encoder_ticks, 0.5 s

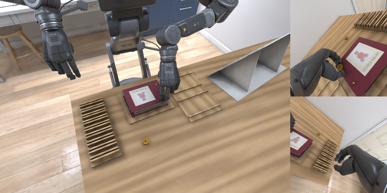R joints 95 75 -95 128 -121 67 -121, 421 -289 197, 0 0 -100, 100 1 0, 10, tips 15 34 124, 24 59 125, 7 59 125, -10 40 66, -22 39 60. L joints 69 25 -88 99 35 -69 67, 497 16 61, 1 -1 -100, -97 25 -1, 27, tips 15 -26 125, 24 -68 126, 7 -69 126, -10 -41 65, -22 -39 60. Torso joints 324. Base. Camera 864 -180 556, -59 19 -79, 31 95 0
3127,2902,969,3508,668,2812,676,10,15,34,124,24,59,125,7,59,125,-10,40,66,-22,39,60,2832,2336,1052,3179,2444,1268,2815,27,15,-26,125,24,-68,126,7,-69,126,-10,-41,65,-22,-39,60,324,0,0,2048

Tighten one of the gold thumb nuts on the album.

3127,2900,970,3509,667,2814,679,10,16,34,125,24,59,125,7,60,125,-10,40,66,-21,39,59,2791,2194,1101,3091,2360,928,3172,27,16,-27,125,24,-68,126,7,-68,126,-10,-40,66,-21,-40,59,325,0,0,2048
